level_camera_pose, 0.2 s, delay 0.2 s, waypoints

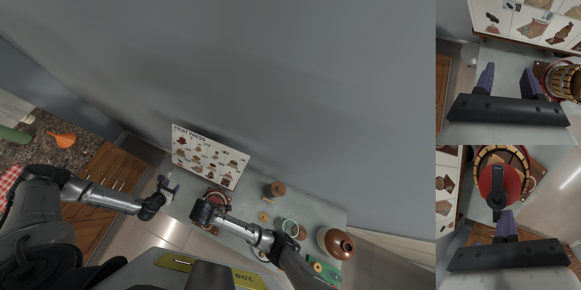R -56 749 -34, 1 100 0, 27 0 -96, 0. L -238 782 75, 25 77 59, 92 0 -39, 50. Base. Head 11 69. Camera 1023, 0 93 36, 100 0 0
R486687242501600500527500404000 L440695269525577559592500461050 B500500500 E500500

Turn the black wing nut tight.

R488687254500600500526500403000 L440695269526576559592500460050
